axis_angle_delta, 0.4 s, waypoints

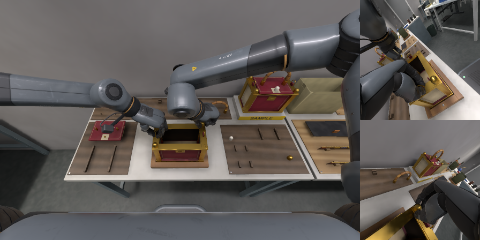R 441 -89 929, 0 -1 -100, 48 -88 0, 13, tips 13 31 123, 25 62 124, 6 59 123, -14 43 56. L 393 87 927, 1 0 -100, 0 100 0, 0, tips 17 -37 123, 24 -52 124, 6 -53 124, -14 -43 56. Base. Head 0 55. Camera 120 0 1406, 57 0 -82, 0 -100 0

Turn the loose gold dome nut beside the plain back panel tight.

right position: 0.2 0.0 0.2; rotation: 0.00 0.01 1.00 11.8; gripper: 2.0; thumb: 0.1 -0.3 0.0; index: 0.0 0.4 0.0; middle: 0.0 0.5 0.0; ring: 0.0 -0.1 0.1
left position: 0.1 0.1 -0.5; rotation: 0.25 0.63 0.74 0.4; thumb: 0.9 -3.8 -2.1; index: -0.2 2.2 -1.2; middle: 0.0 1.8 -1.0; ring: 0.0 0.0 0.0
base: 0.0 0.0 0.0
head: 0.1 0.0
